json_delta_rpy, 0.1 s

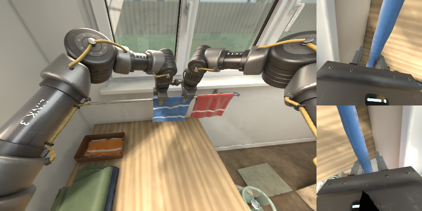R 683 -125 364, 37 6 -93, 92 14 37, 36. L 663 16 359, 37 5 -93, -92 -14 -38, 36. Base. Head 3 39. Camera 135 4 744, 78 4 -63, 5 -100 0

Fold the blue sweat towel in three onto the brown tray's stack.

{"right": {"position": {"x": -0.2, "y": -0.1, "z": 0.5}}, "left": {"position": {"x": -0.4, "y": 0.0, "z": 0.5}, "grip": 0.31}}
